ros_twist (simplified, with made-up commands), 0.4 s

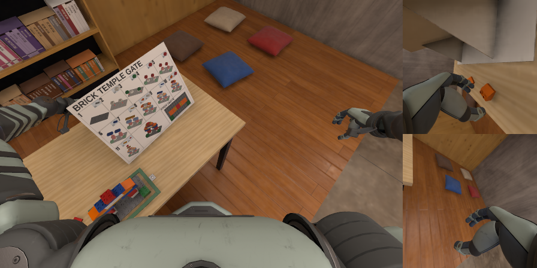R 390 -442 938, -1 1 -100, 98 -18 -1, 44, tips 13 11 104, 20 67 105, 5 68 105, -8 34 55. L 570 464 783, 38 18 -91, -42 91 0, 45, tips 12 -11 104, 20 -68 105, 5 -68 105, -8 -34 55. Base. Head 0 62. Camera 116 -1 1422, 47 0 -88, 0 -100 0

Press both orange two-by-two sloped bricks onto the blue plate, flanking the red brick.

right_twist: {linear: {x: 0.000, y: 0.000, z: 0.000}, angular: {x: 0.00, y: 0.00, z: 0.00}}
right_gripper: {position: 0.044}
right_thumb: {thumb_x: 0.000, thumb_y: 0.000, thumb_z: 0.000}
right_index: {index_x: 0.000, index_y: 0.000, index_z: 0.000}
right_middle: {middle_x: 0.000, middle_y: 0.000, middle_z: 0.000}
right_ring: {ring_x: 0.000, ring_y: 0.000, ring_z: 0.000}
left_twist: {linear: {x: 0.000, y: -0.009, z: -0.007}, angular: {x: 0.00, y: 0.00, z: 0.00}}
left_gripper: {position: 0.044}
left_thumb: {thumb_x: 0.000, thumb_y: 0.000, thumb_z: 0.000}
left_index: {index_x: 0.000, index_y: 0.000, index_z: 0.000}
left_middle: {middle_x: 0.000, middle_y: 0.000, middle_z: 0.000}
left_ring: {ring_x: 0.000, ring_y: 0.000, ring_z: 0.000}
cmd_vel: {linear: {x: 0.000, y: 0.000}, angular: {z: 0.000}}
head: {pan: 0.00, tilt: 0.00}
